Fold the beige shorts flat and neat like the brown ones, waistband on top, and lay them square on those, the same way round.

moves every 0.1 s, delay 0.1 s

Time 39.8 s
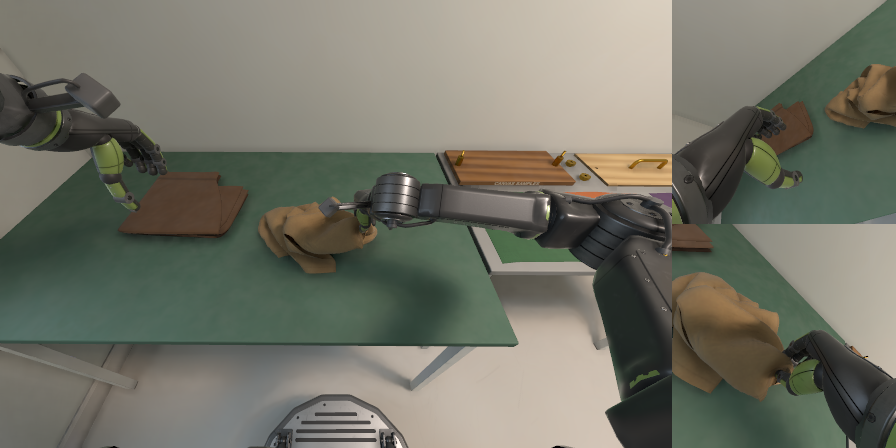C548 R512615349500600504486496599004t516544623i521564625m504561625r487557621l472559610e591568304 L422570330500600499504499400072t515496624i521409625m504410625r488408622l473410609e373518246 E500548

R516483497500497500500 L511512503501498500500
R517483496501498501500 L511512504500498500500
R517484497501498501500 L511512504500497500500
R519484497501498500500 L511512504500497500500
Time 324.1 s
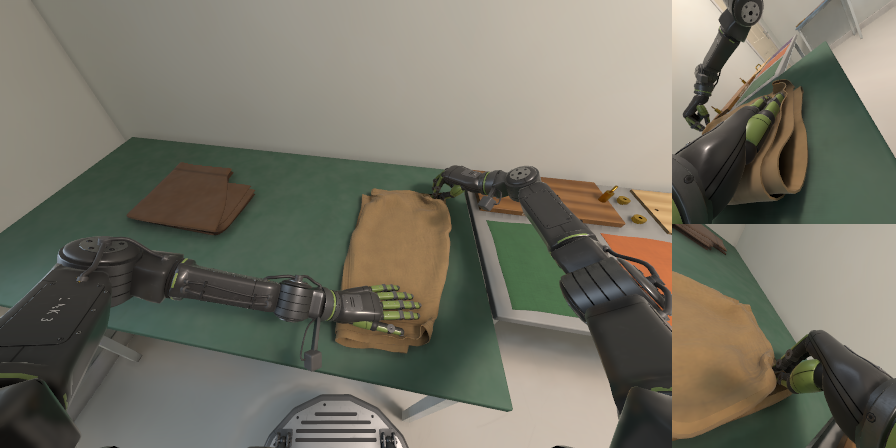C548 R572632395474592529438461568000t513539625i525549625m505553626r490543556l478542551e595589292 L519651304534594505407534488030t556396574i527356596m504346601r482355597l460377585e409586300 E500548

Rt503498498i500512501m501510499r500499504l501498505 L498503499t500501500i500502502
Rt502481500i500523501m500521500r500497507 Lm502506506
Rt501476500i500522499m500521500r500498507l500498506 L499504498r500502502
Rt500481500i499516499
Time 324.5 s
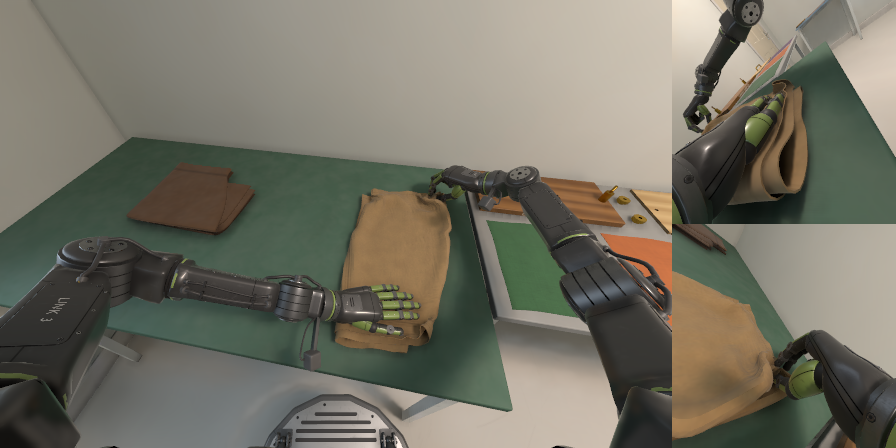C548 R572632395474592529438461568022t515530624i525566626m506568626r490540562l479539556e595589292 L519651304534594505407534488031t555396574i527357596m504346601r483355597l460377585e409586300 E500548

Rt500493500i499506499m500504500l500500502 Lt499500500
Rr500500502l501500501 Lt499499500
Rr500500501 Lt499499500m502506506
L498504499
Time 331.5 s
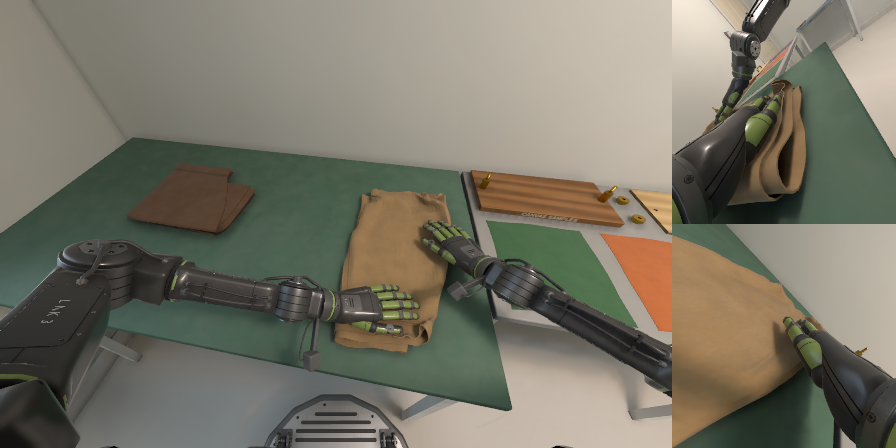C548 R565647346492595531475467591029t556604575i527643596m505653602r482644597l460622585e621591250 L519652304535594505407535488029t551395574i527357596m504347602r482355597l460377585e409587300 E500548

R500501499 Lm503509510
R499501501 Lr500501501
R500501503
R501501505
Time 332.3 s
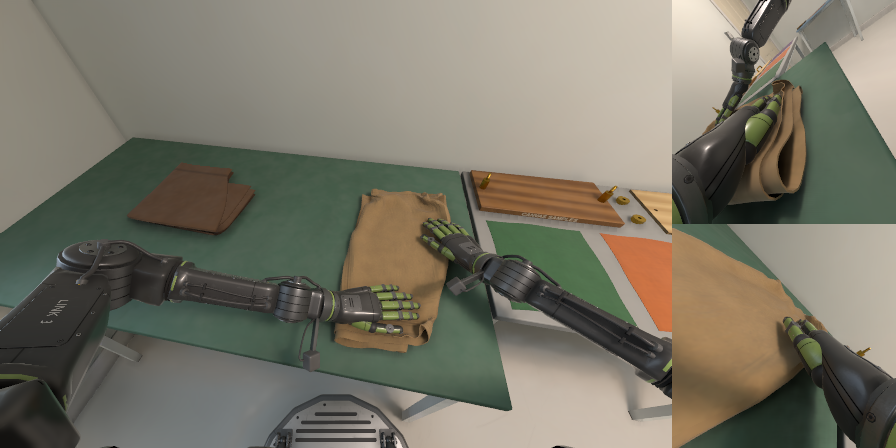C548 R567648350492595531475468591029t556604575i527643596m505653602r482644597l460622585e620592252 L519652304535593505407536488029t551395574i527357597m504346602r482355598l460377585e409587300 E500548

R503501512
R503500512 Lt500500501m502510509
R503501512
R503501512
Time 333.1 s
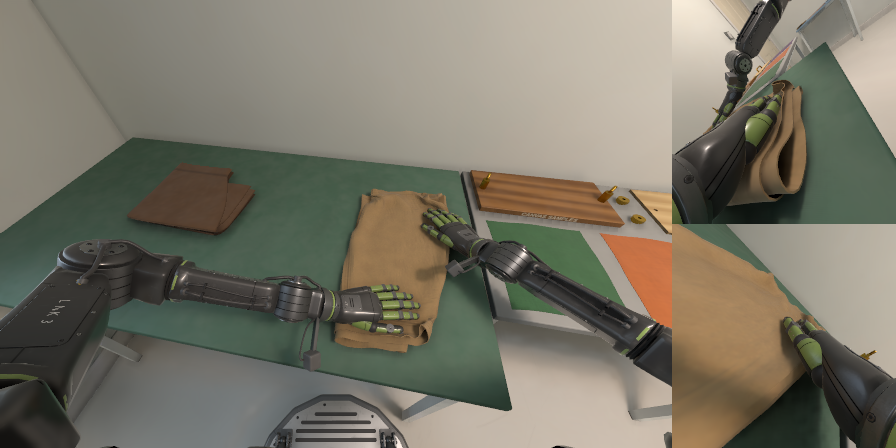C548 R569650361492595532475467591029t556604575i527643596m505654602r482645597l460622585e617593260 L519652304535594505407535488029t551395574i527357597m504347602r482355598l460377585e409587300 E500548

R503501512i500500501
R503501512 Lt500500501
R503501512r500500501 Lt501501500
R503502512 Lm503509509
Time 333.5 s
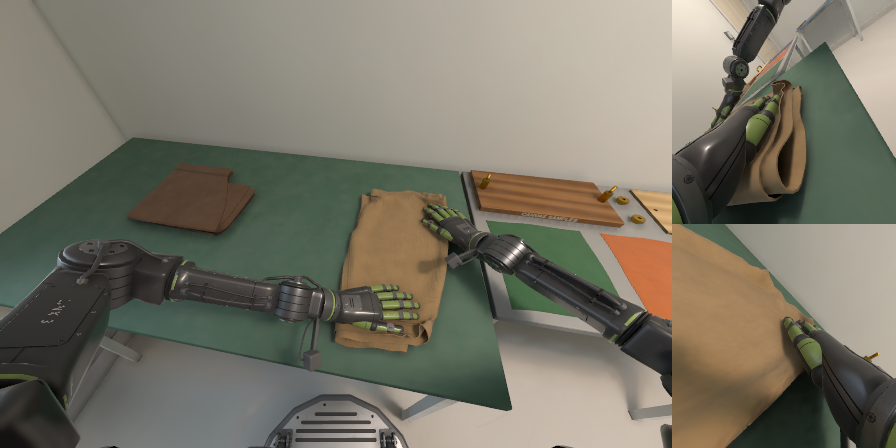C548 R571650367492594532475467591030t556604575i527644597m505654601r483645597l460622585e616593264 L519652304535594505407535488028t551395574i527357597m504347602r482355597l460377585e409587300 E500548

R504501513m499499502
R504502513
R503502513r498499501 Lt498499500
R503502513499501500500r498499502
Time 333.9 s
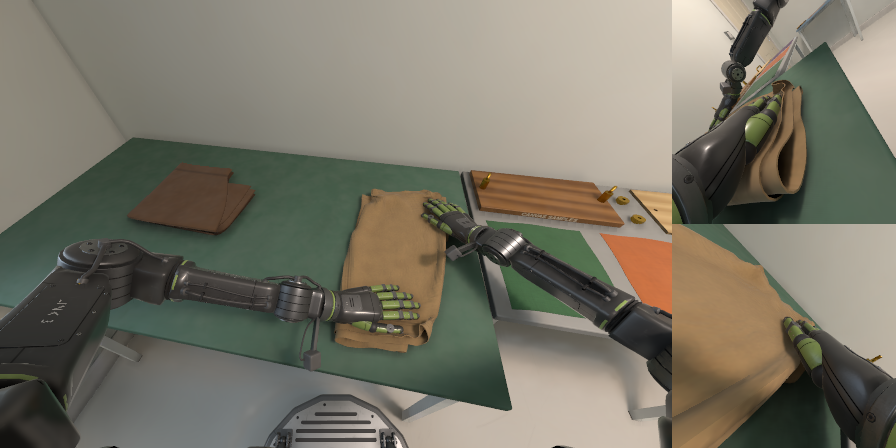C548 R572651373491594533475466591030t556604575i527644596m504654601r484646597l460622585e614593268 L519652304535594505407535488029t551395574i527357597m504347602r482355597l460377585e409587300 E500548

R503502512m499498503 Lr500502501
R503502511i499499501r497498503 Lt501500500
R503502511m499497503r497498502 Li499501502
R503503509r498499501 Lt501501500m503509510
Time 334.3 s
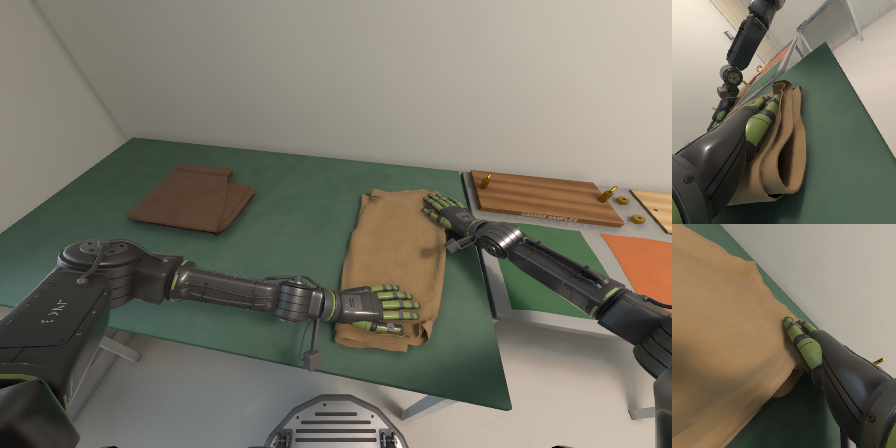C548 R574651378491594534475465590030t556604575i527644597m504654601r482646597l460622585e612592272 L519652304535594505407535488028t551394574i527357597m504347602r482356597l460377585e409587300 E500548

R502503506r499500499 Lr500502503
R501503503 Li500501501
Lr500501502
hold
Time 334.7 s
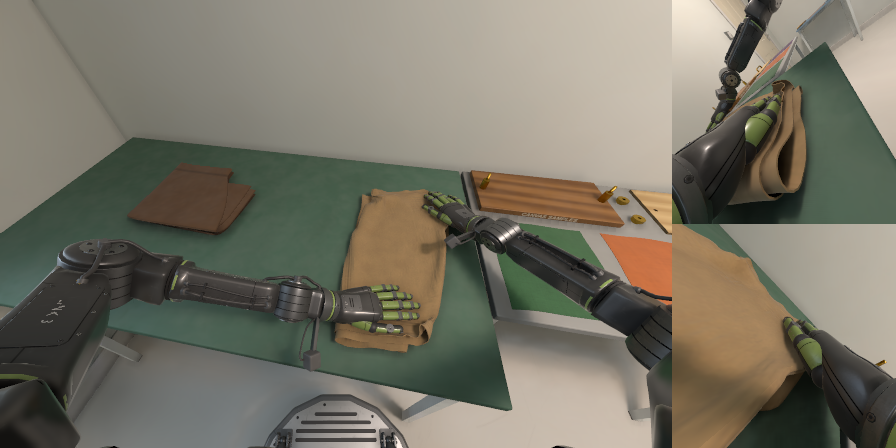C548 R575651381491594534475465590029t556604575i527644597m504653602r482645598l460622585e611591275 L519652304535594505407535488029t551395574i527356597m504346602r482356598l460377585e409587300 E500548

Li500502502
Rr500500498
R500496500499500500500r500500497
R500491499498500500500r500501496
R499485499r500502496 Lm502510509
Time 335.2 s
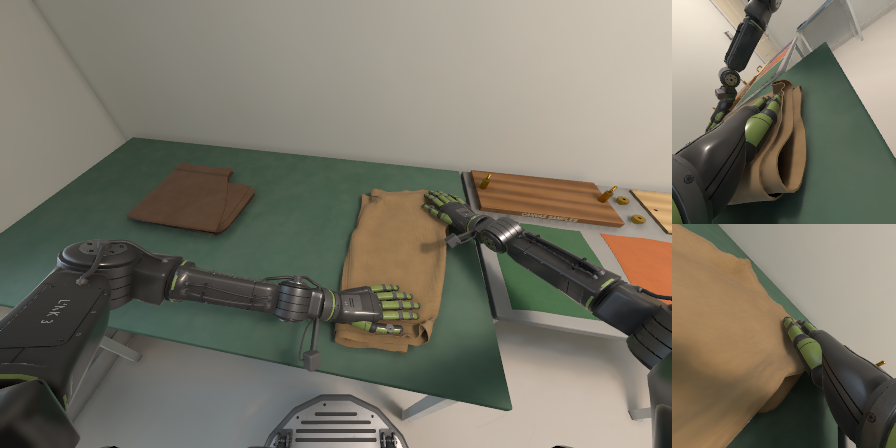C548 R575650381491594534475465590029t556604575i526643597m504652603r482644598l460622585e611591275 L519652304535594505407535488029t551395574i527356597m505346602r483355598l460377585e409587300 E500548

R499479499r501500501
R495477497499498500500m501501499r501498504 Lt500500501i499502502
R489479495499495500500i501501499r501499503
R481483491499493500500
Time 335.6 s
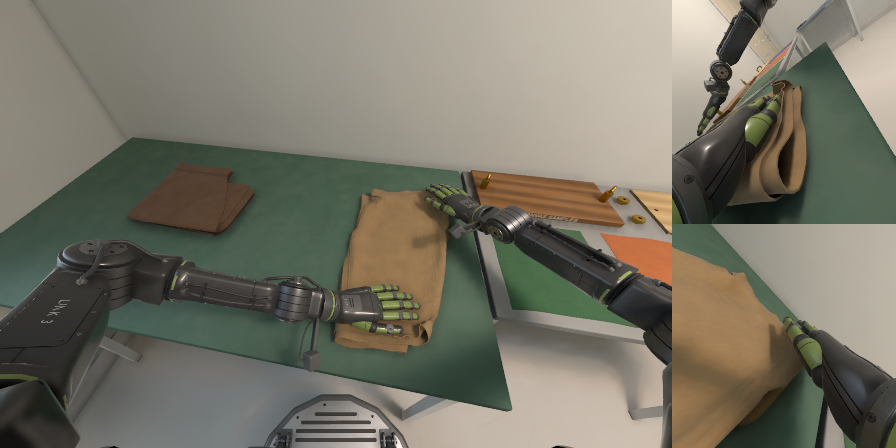C548 R573642380491594532473467590029t556604575i526643597m504652603r482645598l460622585e613587275 L519652304535594505407535488029t551395574i527357597m505347602r483355598l460377585e409587300 E500548

R472485487499492500500m500501499 Lr499501501
R466488483498492500500
R462490481499492501500
R462492480499492501500
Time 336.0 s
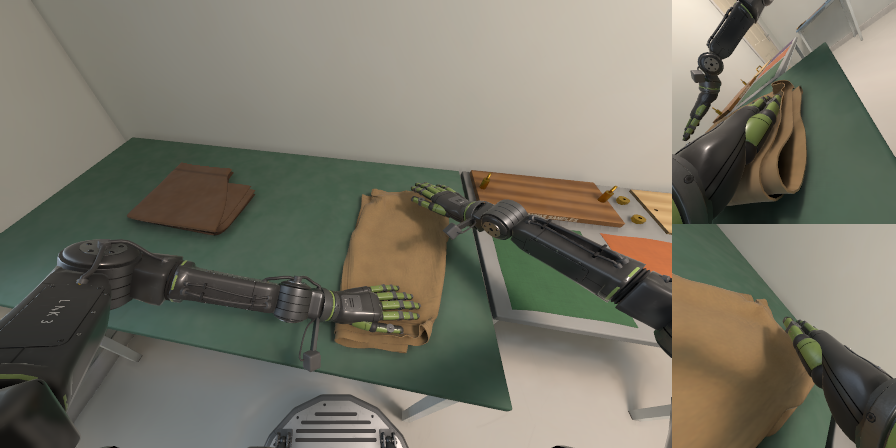C548 R561636374487595529462469587030t556604575i527644596m504654602r483645598l460622585e614584275 L519652304535594505407535488029t551395575i526357597m504347602r482355597l460377585e409587300 E500548

R465496479499493500500
R466499478500493500500 Lt500500499i500502502
R465502476500493500500 Lm502509510
R469504477499493500500
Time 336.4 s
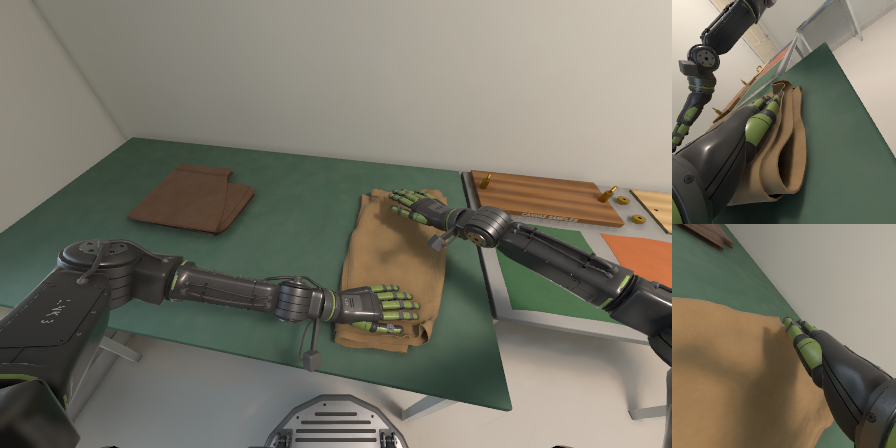C548 R545635365484595527453469583030t556604575i527644596m504654602r483645598l460622585e614586274 L519652304535594505407535488029t551395574i527357597m504347602r482355597l460377585e409587300 E500548

R474507480500493501500 Lt501500500
R484512487500495501500
R493518494e497505501
R498520498 Lt499500500r500501501
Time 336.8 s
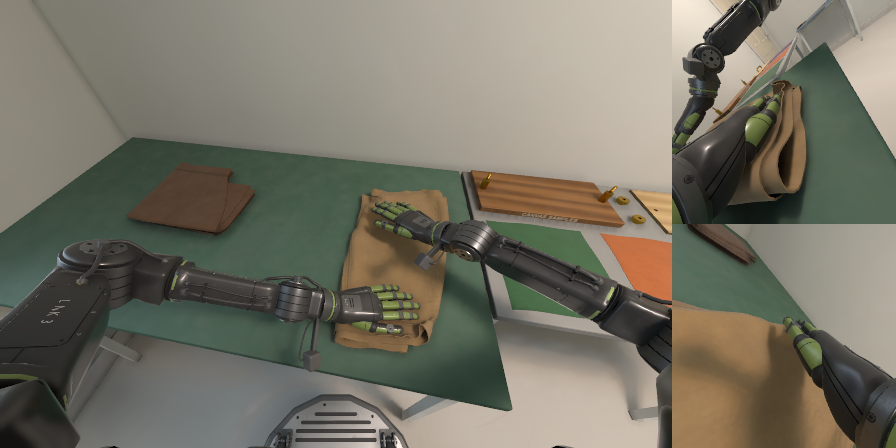C548 R536640358481595525446469578030t556604575i527644596m504654602r483645598l460622585e612590274 L519651304535594505407535488029t551395574i527357597m504346602r482355597l460377585e409587300 E500548

R500518499
R500512499 Li500501502
R500505499 Lt499499501
Lm502510509r500501502
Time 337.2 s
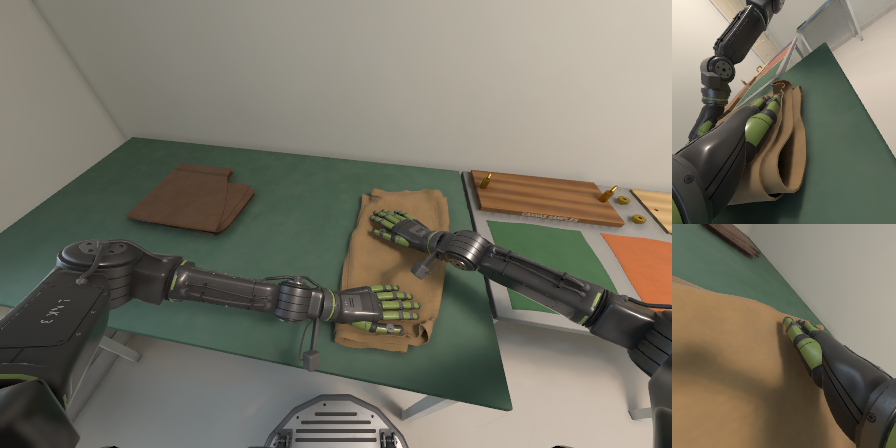C548 R536647357481595525446469578030t556604575i527644596m504654602r483645598l460622585e611592274 L519651304535594505407535488029t550395574i527356597m504346602r482355597l460377585e409587300 E500548

R500499500 Lt501501500
Lt499500500i500502502
Lt501501500
Lt502501500r500501500
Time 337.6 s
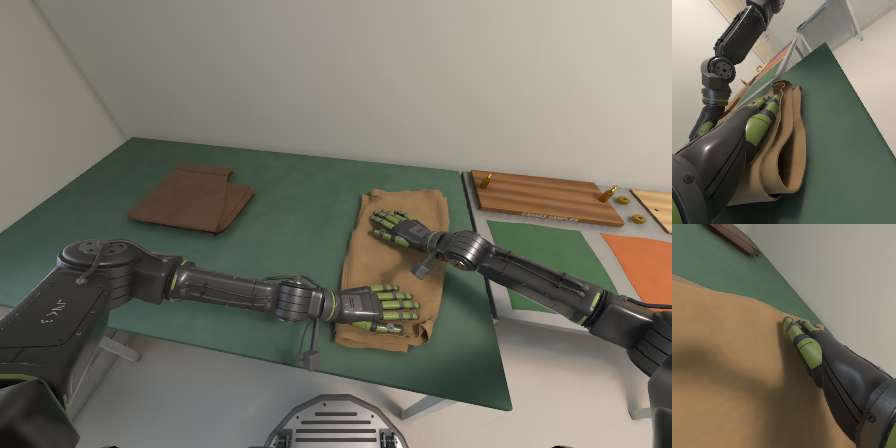C548 R536647357481595525446469579030t556604575i527644596m504654602r483645598l460622585e611592274 L519651304535594505407535488028t550395574i527356597m504347602r482355598l460377585e409587300 E500548

Lr500501500
R500500499 Lr500501501
R500501499 Lt499500500
R500501499
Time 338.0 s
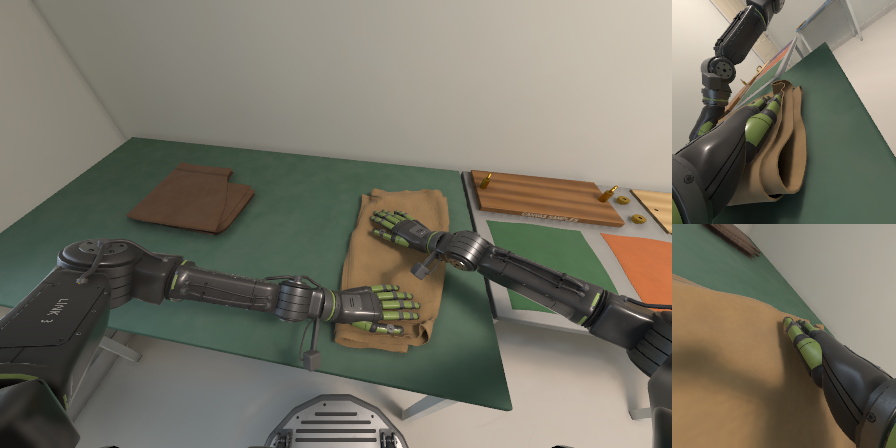C548 R536647357481595525446469579030t556604575i527644596m504654602r483645598l460622585e611592274 L519651304535594505407535488029t552395574i527356597m504347602r482355597l460377585e409587300 E500548

R499501500 Lt500500501m502509510
R499501502 Lt501500500
R500501505
R501501508
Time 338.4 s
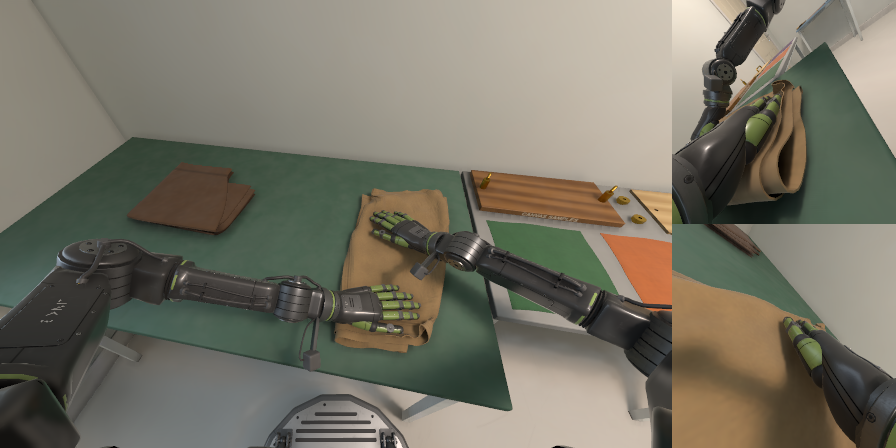C548 R536648358481595525446469579030t556604575i527644596m504654602r483645598l460622585e610593274 L519651304535594505407535488029t551395574i527356597m504346602r482355597l460377585e409587300 E500548

R501501510
R501501511 Lt499500500
R501501512 Li500502502
R501501513
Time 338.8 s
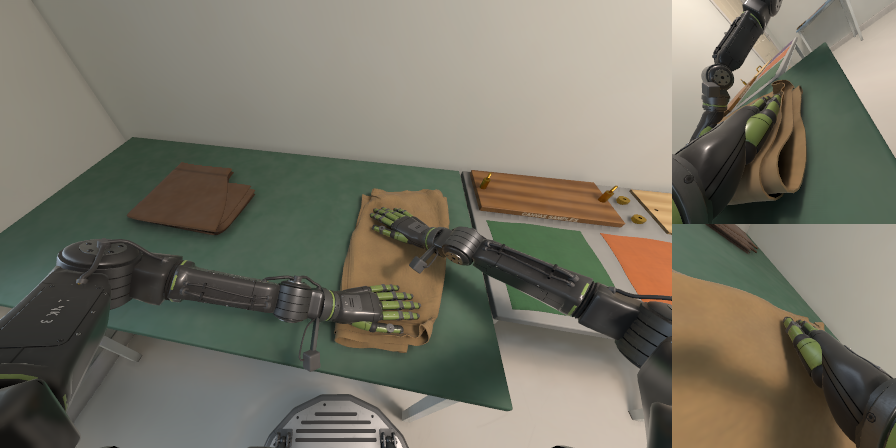C548 R537649363481595525446469578030t556604575i527644596m504654602r483645598l460622585e609592277 L519651304535594505407535488029t550395574i527356597m504346602r482355597l460377585e409587300 E500548

R501501513 Lt499500500
R501500513
R501501512500500499500r499500499 Lm502510509
R501501512m499499501r499500499
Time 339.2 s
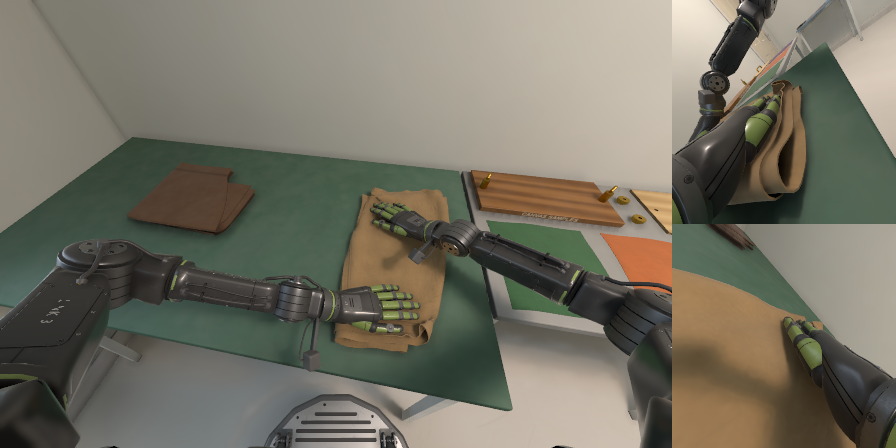C548 R537649369481595525446469578030t556604575i527644596m505654601r483645598l460622585e606591281 L519651304535594505407535488029t549395574i527357597m504346602r482355597l460377585e409587300 E500548

R501501513r499500498 Lr500502501
R502502513m499498502r499500499 Lt500500501
R502502513r498500498
R501502512i499499501r498500498
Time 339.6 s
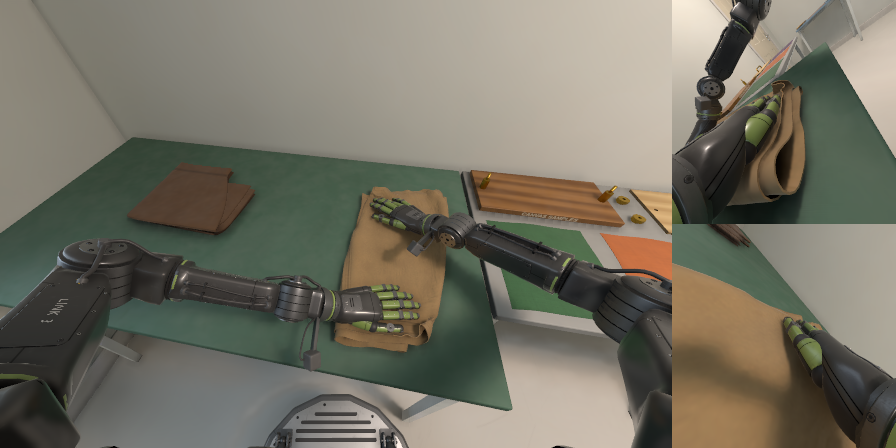C548 R538650375481595526446468578030t556604575i527644596m505654601r484644599l460622585e604589286 L519651304535594505407535488028t549395574i527357597m504347602r482356597l460377585e409587300 E500548

R502502513r498500497 Lt501500500r500501502
R502502513r497501496
R501502512r497503493 Lt502500500m502509510
R501502511m498498503r498503495
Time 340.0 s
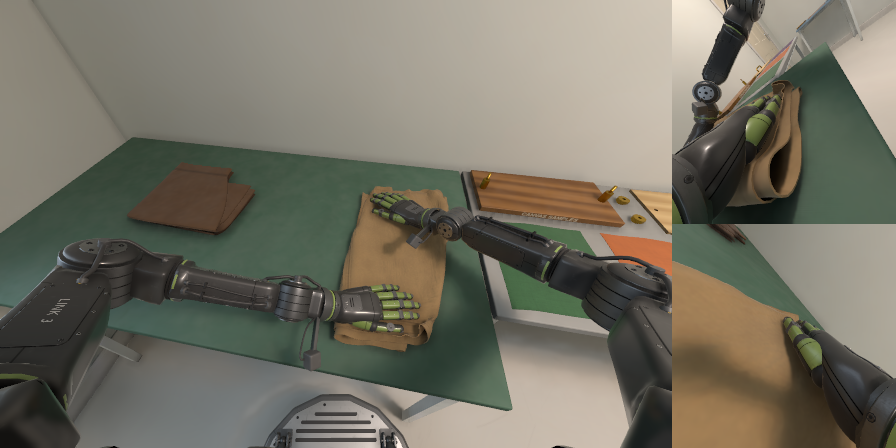C548 R538650380481595526446468577030t556604575i527644597m506654601r482645596l460622585e601587290 L519651304535594505407535488028t550395575i527357597m504347602r482355597l460377585e409586300 E500548

R501502510m497498503r500502498 Lt501500499r501501502
R501502507m497497504r501501500
R501502504m496496504r501500502 Lt502501500
Rm497496504r501499503 Lt502501500
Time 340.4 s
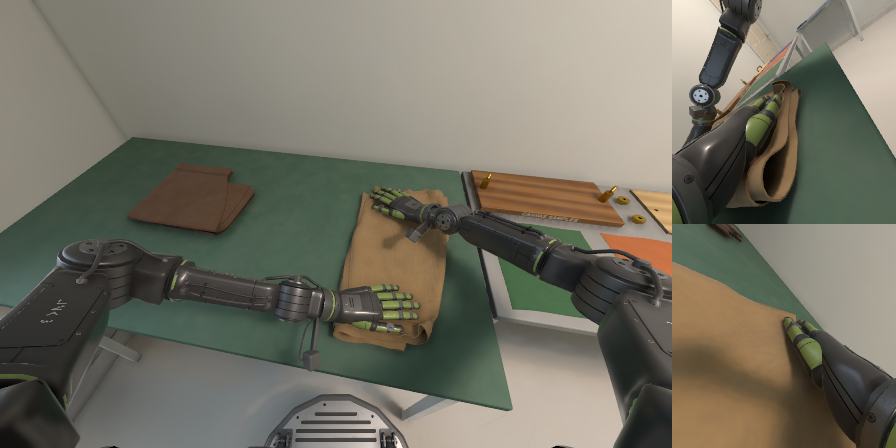C548 R538650384481595526446468577030t556604575i527644596m505655600r481648592l460622585e598587292 L519651304535594505407535488028t551394574i527357597m505346602r483355598l460377585e409587300 E500548

R501502500m497496504r501497505 Lr500501501
Rm497496505r501497504
Ri500499502 Lt499500500r500501500
Lm502510509
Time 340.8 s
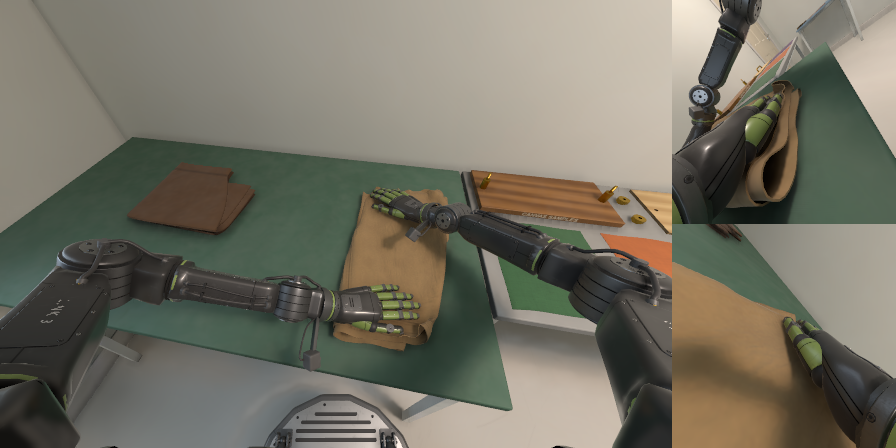C548 R538650385481595526446468577030t556604575i527644596m505654601r482645597l460622585e597587293 L519651304535594505407535488029t552395574i527357597m505346602r483355598l460377585e409587300 E500548

Rm497495505 Lt499500501
Lt499500501
R501501499 L498503499
R501495499i500499500e498492501 L498497499t501500500e504489503
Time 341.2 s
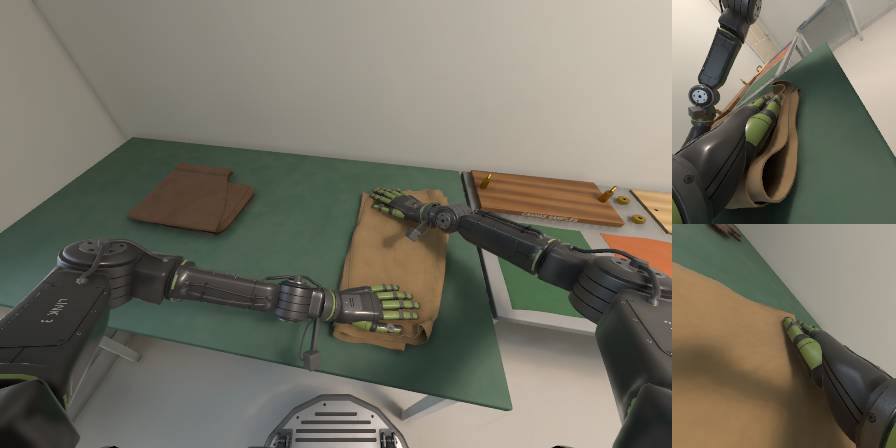C548 R538650385481595526446467577030t556604575i527644597m504654601r482645597l460622585e597587292 L519651304535594505407535488029t550395575i527357597m505347602r482355597l460377585e409587300 E500548

R501487499e498484501 L498489499t501500500e504481503
R500478499m498497504e499478501 L499480499t503500500e504475504
R499473498m500500501e501476501 L500473499t504501500i500499499m501504504r500499500e502472504
R499472498m502503497e501476500 L500472499m499496497e502473503
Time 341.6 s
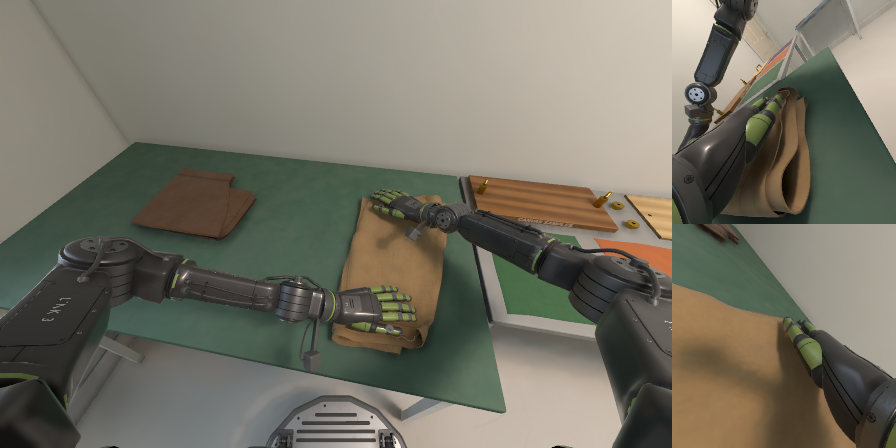C548 R539650384481595525446469578027t556604575i527643597m502650606r482645597l460622585e597588292 L518652303532594504406533488024t553395575i527358599m506356610r483356598l460377585e409587300 E500548

R499475498i500501500m502503496e500478500 L500476499m498492493e501476502
R499479499e499480501 L500480499i500499499m498493493r500500499e501479501
R499480499e499481501 L500481499m499496495r500499498e501480501
R499480499e499482500 L499480499r500500499e501480500
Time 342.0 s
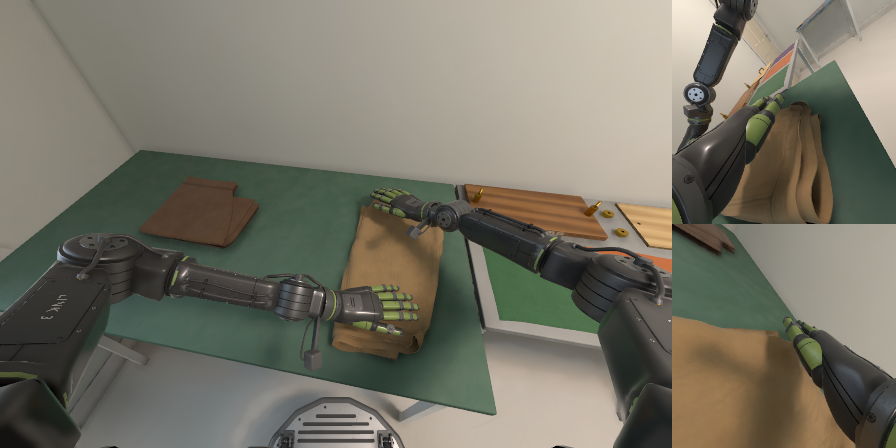C548 R539649384482595524446469578029t556604575i527644597m504653602r482645597l460622585e598587292 L518651304532595504406532488029t555396575i527357597m504348604r482355597l460377585e410586301 E500548

R499480499e498481500 L499480499m500499499r500500501e500480500
R499484498e497482501 L499484499e501483499
R499491499e497489501 L500492499r500501501e502490499
R499497499 Lr500500499
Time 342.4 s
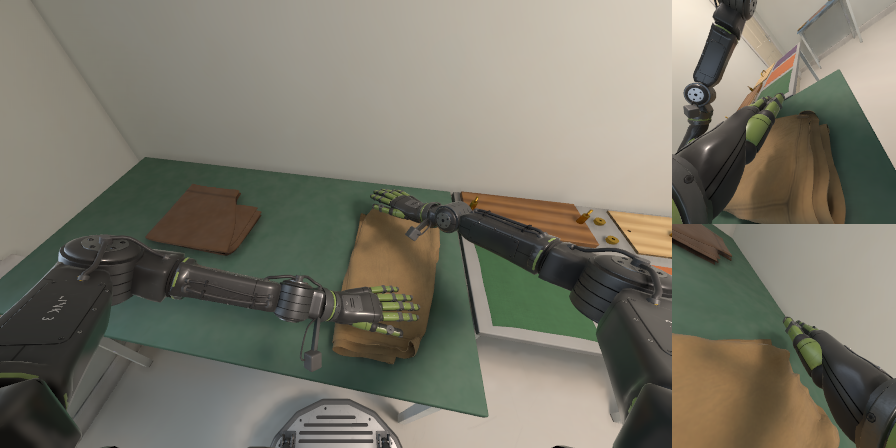C548 R539651384482595525446469578029t556604575i527644597m504653602r482645597l460622585e597587292 L518653303532595504406532488030t555396575i527356597m504347602r482354597l460377585e410586301 E500548

Lr500498498
L499498499r500498497
hold
hold
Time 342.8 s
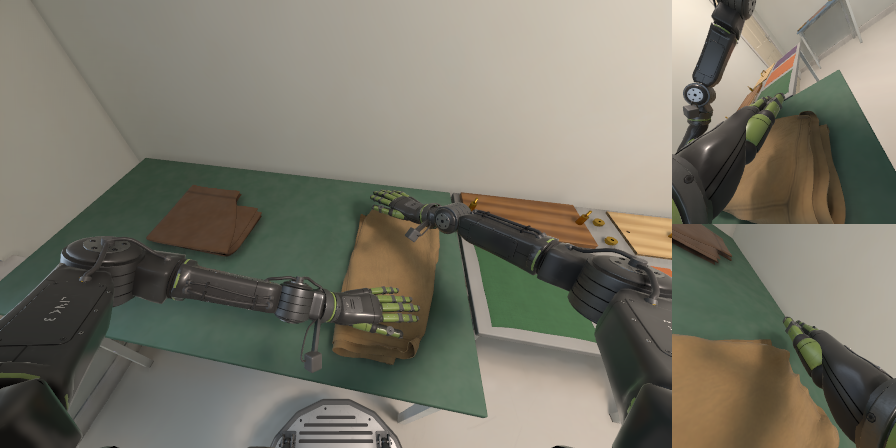C548 R539651384481595524446469578029t556604575i527644597m504653602r482645597l460622585e597587292 L518653303532595504406532488030t555396575i527356597m504347602r483356599l460377585e410586300 E500548

B495500498
B484500492
B470501484
L500497494 B457502478
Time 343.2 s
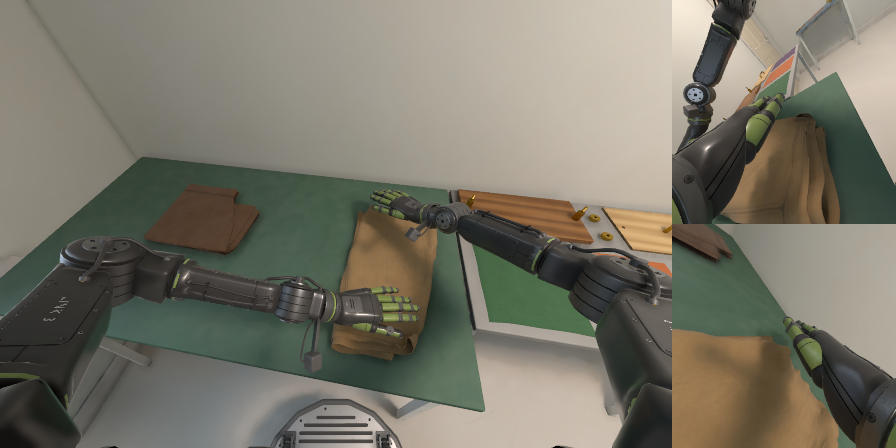C549 R539652383482595524446470578029t556604575i527644597m504653602r482645597l460622585e597586292 L518653302532595504406532488030t555396575i527356597m504347602r483358601l460377585e409586299 E500548

B447503474
B442503471
B440503470
Lr499497497 B443502472
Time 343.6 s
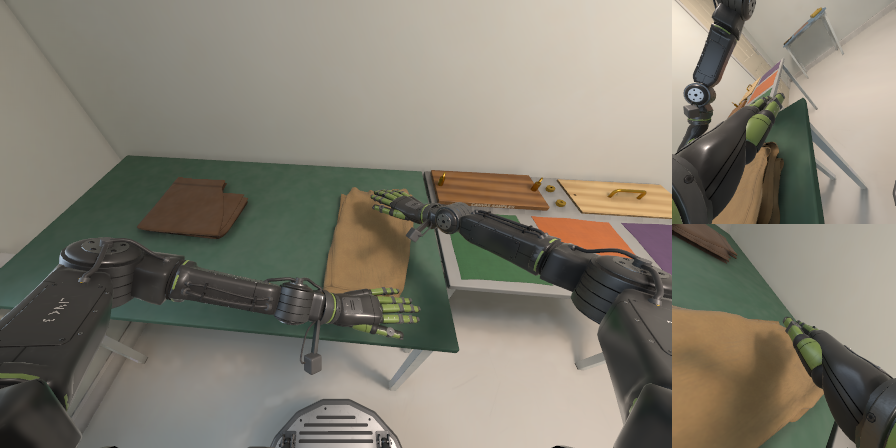C548 R539651384481595525446469578029t556604575i527644597m504653602r482645597l460622585e597586297 L518653303532595504406532488030t555396575i527356597m504347602r483358601l460377585e408586303 E500548

B450502475
Lr500497496 B461502480
Lr500498497 B473501486
Lr500500499 B488501493
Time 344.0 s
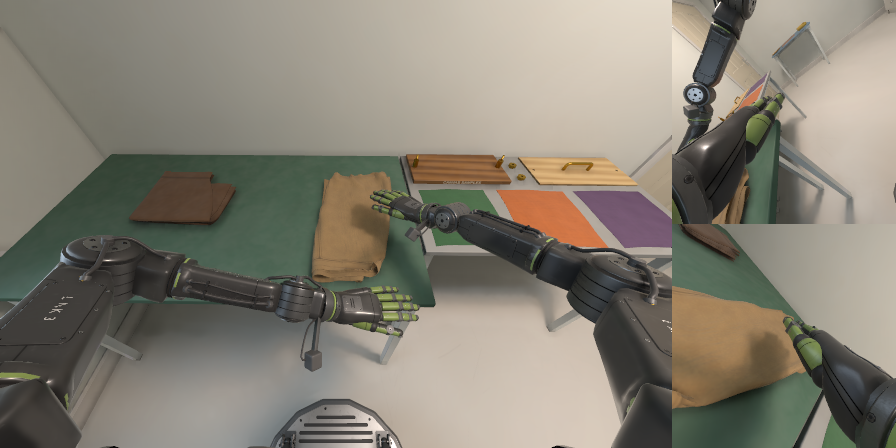C548 R538651385481595525446469578029t556604575i527644597m504653602r482645597l460622585e596587296 L518653305532595505406532488030t555396575i527356597m504347602r482355597l460377585e409586303 E500548

Lr500501501
hold
hold
hold
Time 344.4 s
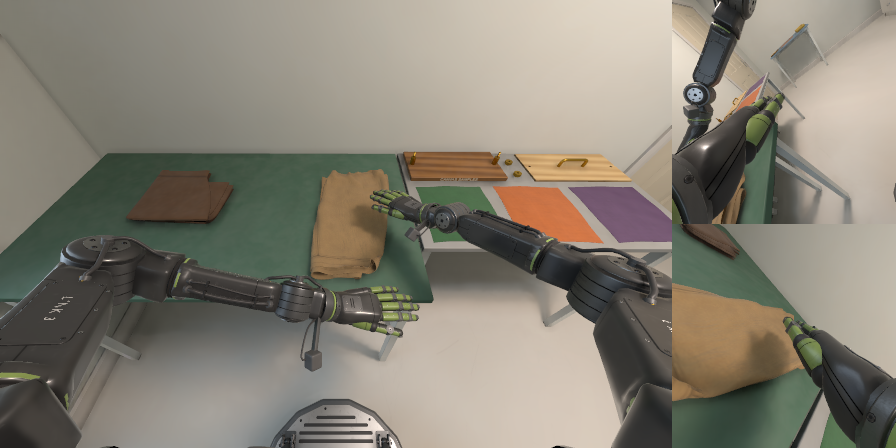C549 R538652384481595524446470578029t556604575i527644597m504653602r482645597l460622585e597587291 L518653303532595504406532488030t555396575i527356597m504347602r482355597l460377585e410586300 E500548

hold
hold
hold
hold
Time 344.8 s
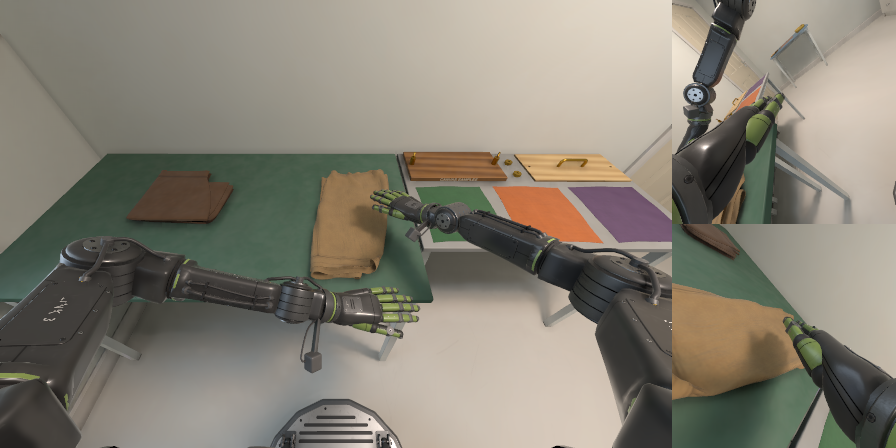C548 R539651384481595525446469578029t556604575i527644597m504653602r482645597l460622585e597587292 L518653303532595504406532488030t555396575i527356597m504347602r482355598l460377585e410586301 E500548

hold
hold
Lt506504502i500503503m500501501
Lt521524514i499511511m501509508r500514512l500503503
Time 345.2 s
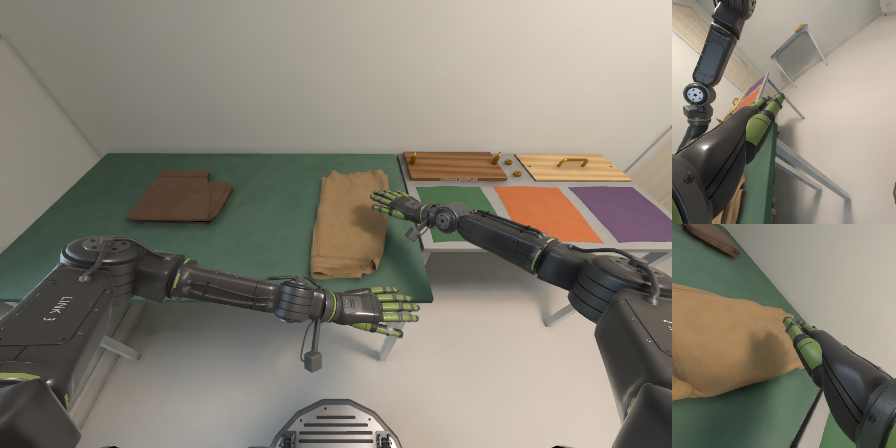C548 R539651384481595524446469578029t556604575i527644597m504653602r482645597l460622585e597587292 L518653303532595504406532488030t555396575i527357597m504347602r482355598l460377585e410586300 E500548

Lt519553533i498525521m501522517r503555523l503525516
Lt492579544i497532523m502537520r506593498l513566511
Lt447589535i498523515m501536514r507583458l518576477
Lt447563517i499513507r505543452l511551460
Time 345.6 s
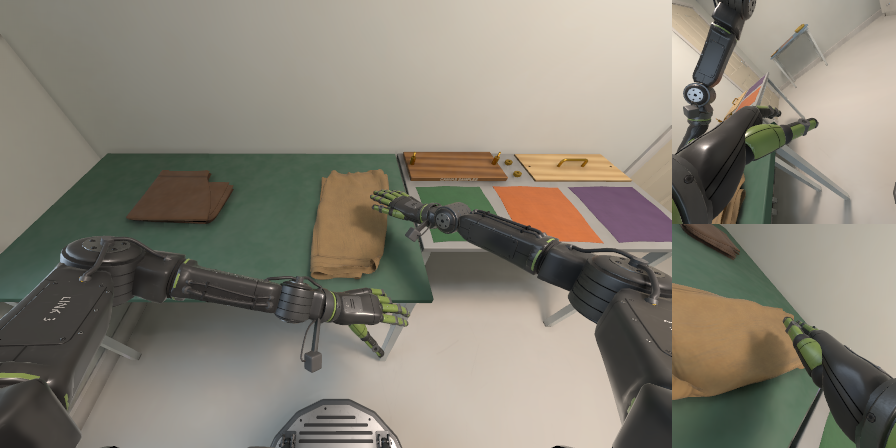C548 R539651384481595524446469578029t556604575i527644597m504653602r482645597l460622585e597587292 L518653303532595504406532488065t567462616i524386621m506379623r487437611l470429602e410586300 E500548

Lt462533501m500509501l509515469
Lt486513497r500501493
Lt492505498r500500494l502500495
Lt496498500i500503501m500502500l501499496
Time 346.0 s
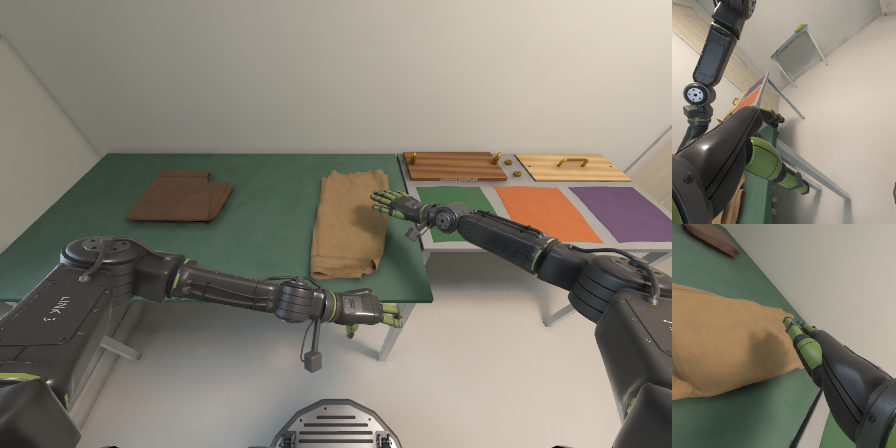C548 R539651384481595524446469578029t556604575i527644597m504653602r482645597l460622585e597587292 L518653303532595504406532488096t518511624i524394624m506394625r490460571l479462563e410586300 E500548

L498499500500499499500t498485501i500516501m500512500
L496499502501497498500t499485501m500512500l500500499
L493499504501494497500t500488500i500511500m500512500
L490500505501492495500t500489500i500512500m500512500
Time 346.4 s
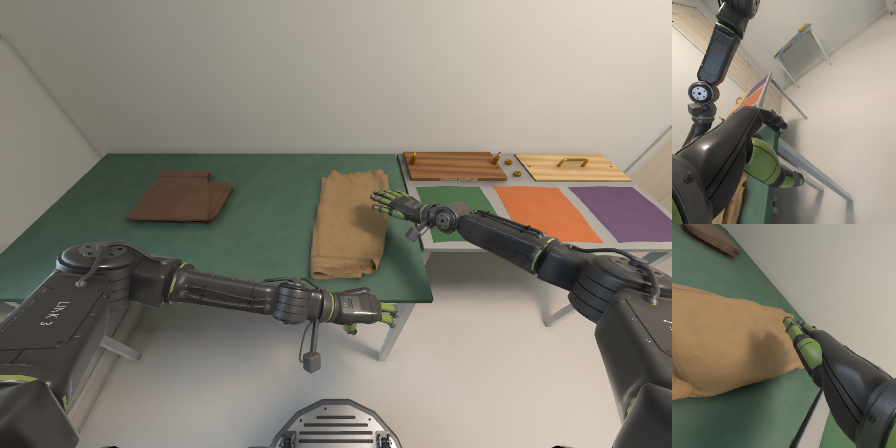C548 R539651384481595524446469578029t556604575i527644597m504653602r482645597l460622585e597587292 L517653304534594506407534485075t515497625i523409625m506405625r490460566l479461560e408588299 E500548

L488500506502491494500t500487500i500512500m500512500
L487500507502490494500t500487500i500511500m500512500
L488500508502489494500t500491500i500505500m500512500
L488501509502488493500t500498500i500505500m500505500
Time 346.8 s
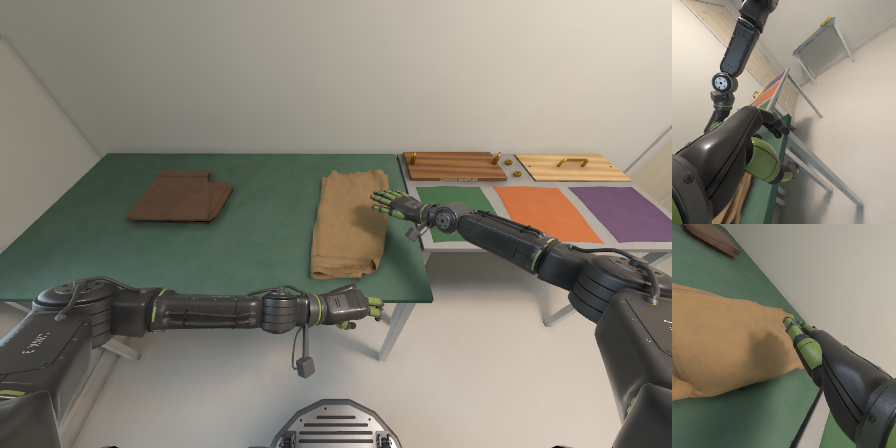C548 R539651384481595524446469578029t556604575i527644597m504653602r482645597l460622585e597587292 L513653308540591513414542473046t515482625i523423625m506420625r490460566l479461560e401597288 E500548

L487500508502489493500t500498500i500504500m500505500
L487500508502489493500t500497499m500502499r500500499
L488500508502489493500t500499500m500501500r500499500
L488501508502489494500t500496499i500503499m500502499r500500499
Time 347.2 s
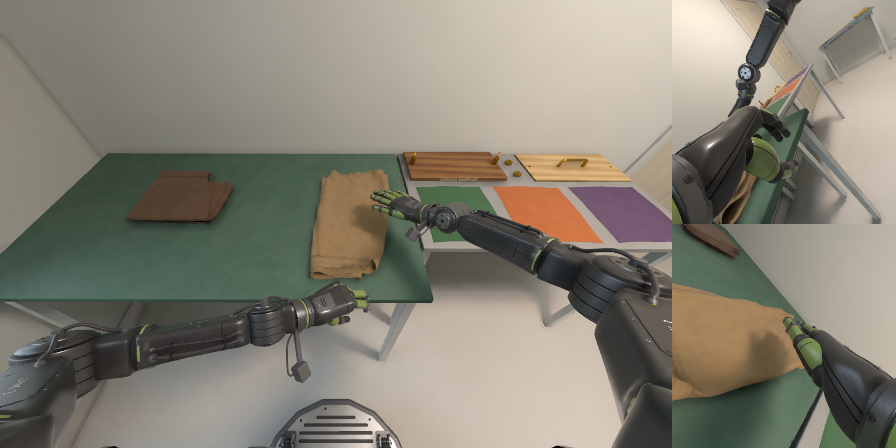C548 R539651384481595524446469578029t556604575i527644597m504653602r482645597l460622585e597587292 L508653313546586523424552460037t515479624i523427625m506427625r490460566l479461560e396607273 E500548

L488500508502489494500t500501500i501500500m500501500r499500500
L488500508502489493500t500501500i500499500
L488500508502488493500
L488500508502488494500
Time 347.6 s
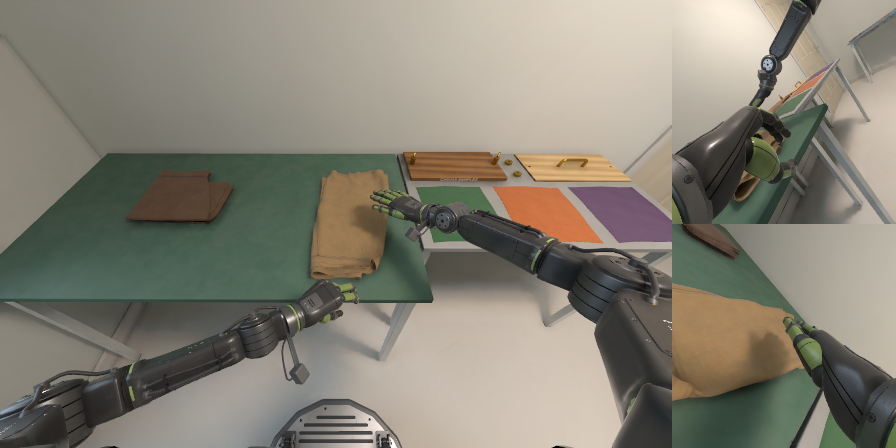C548 R539651384481595524446469578029t556604575i527644597m504653602r482645597l460622585e597587292 L503653317550580533437559450036t515479624i524428625m506428625r490460566l479461560e396616257 E500548

L489500508502489494500
L489501509502489493500r501500500
L489500509502489493500
L488500508502489494500
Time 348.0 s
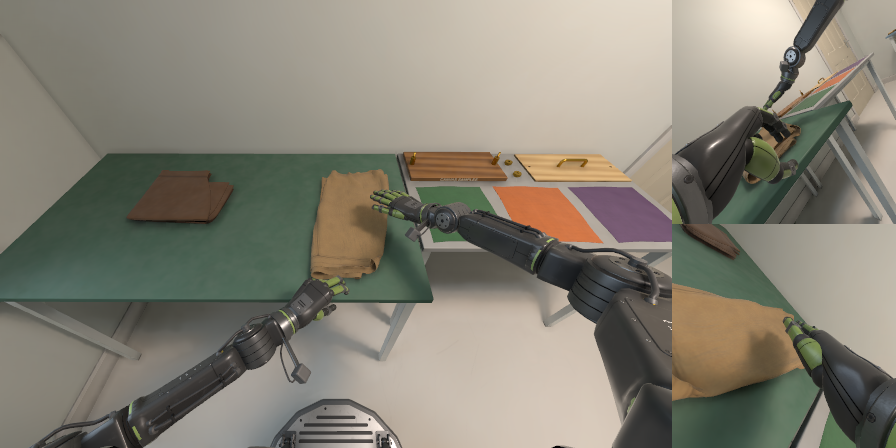C548 R539651384481595524446469578029t556604575i527644597m504653602r482645597l460622585e597587292 L498653322551574543453566441037t515479624i523427625m506428625r490460566l479461560e402623242 E500548

L488500508502489494500
L489500508502489493500
L489500508502488493500
L489500508502488494500
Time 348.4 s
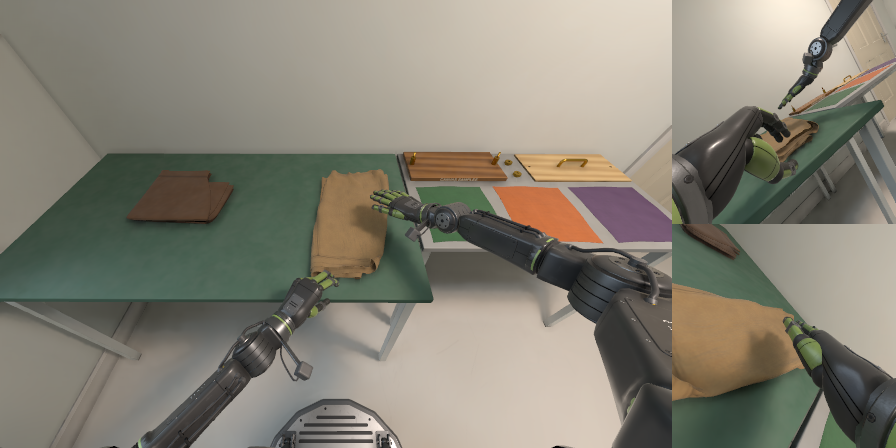C548 R539651384481595524446469578029t556604575i527644597m504653602r482645597l460622585e597587292 L492654326550568554470572437037t515479624i523427625m506428625r491460566l479461560e413629229 E500548

L489500508502489494500
L489500508502489494500
L490500508502490494500
L491500507501490494500
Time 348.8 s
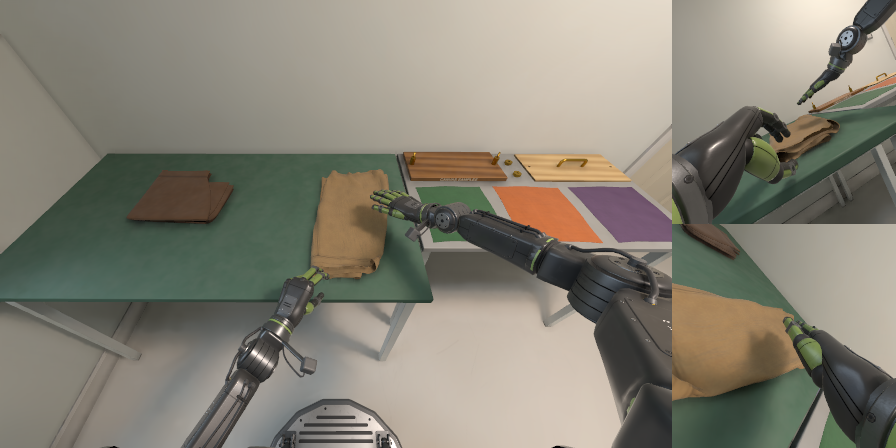C548 R539651384481595524446469578029t556604575i527644597m504653602r482645597l460622585e597587293 L487654331546562564488575435037t515479624i523427625m506428625r491460566l479461560e427632219 E500548

L492500505501492495500
L494500504501494497500
L496499502
hold
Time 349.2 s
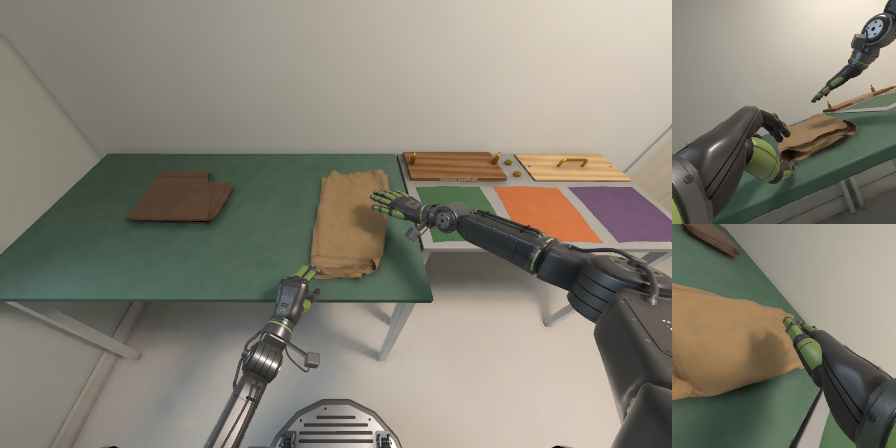C548 R538651384481595524446469578029t556604575i527644597m504653602r482645597l460622585e597587293 L484654333542559569500576435037t515479624i523427625m506428625r491460566l479461560e438632216 E500548

hold
hold
L500500501
L499500503
L499500506
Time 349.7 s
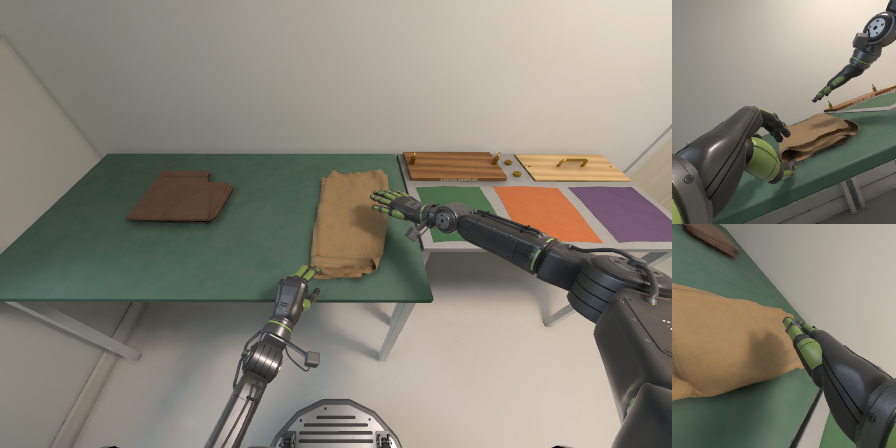C548 R539651384481595524446469578029t556604575i527644597m504653602r482645597l460622585e597587293 L484654334542559569500576435037t515479624i523427625m506428625r491460566l479461560e439632216 E500548

L498501508
L499501509501499499500
L499501509
L499501510
